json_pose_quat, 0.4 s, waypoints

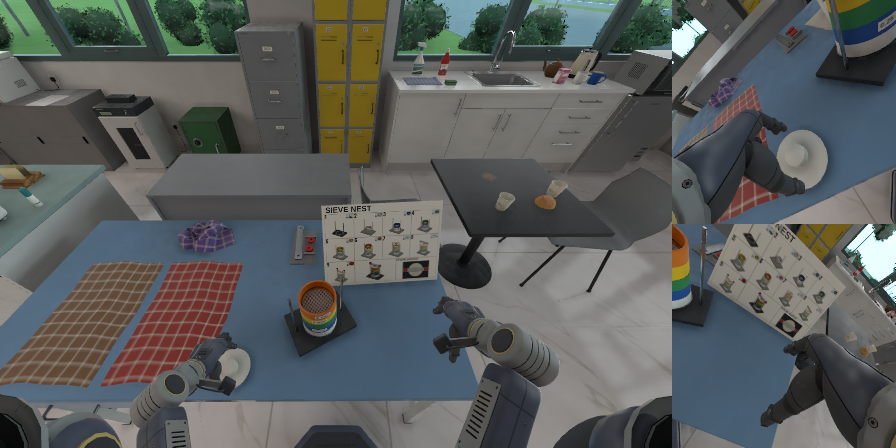R 352 -267 992, 0 1 -100, 100 0 0, 96, tips 15 -12 123, 21 102 125, 4 107 125, -12 107 122, -28 105 102. L 316 302 859, 0 0 -100, -100 0 0, 84, tips 15 3 124, 23 -95 127, 6 -98 125, -10 -40 66, -21 -39 59. Base. Head 0 45. Camera 113 0 1605, 71 0 -71, 0 -100 0
{"right": {"position": [0.352, -0.267, 0.992], "rotation": [0.002, -0.706, -0.709, -0.002], "gripper": 0.096, "thumb": [0.015, -0.012, 0.123], "index": [0.021, 0.102, 0.125], "middle": [0.004, 0.107, 0.125], "ring": [-0.012, 0.107, 0.122], "little": [-0.028, 0.105, 0.102]}, "left": {"position": [0.316, 0.302, 0.859], "rotation": [0.002, 0.706, -0.708, -0.001], "gripper": 0.084, "thumb": [0.015, 0.003, 0.124], "index": [0.023, -0.095, 0.127], "middle": [0.006, -0.098, 0.125], "ring": [-0.010, -0.040, 0.066], "little": [-0.021, -0.039, 0.059]}, "base": [0.000, 0.000, 0.000], "head": [0.001, 0.785]}

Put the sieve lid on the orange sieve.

{"right": {"index": [0.021, 0.106, 0.123], "little": [-0.028, 0.105, 0.101]}, "left": {"position": [0.317, 0.302, 0.843], "gripper": 0.067, "thumb": [0.015, -0.005, 0.125], "index": [0.024, -0.085, 0.125], "middle": [0.007, -0.088, 0.125], "ring": [-0.010, -0.041, 0.066]}, "head": [0.003, 0.785]}
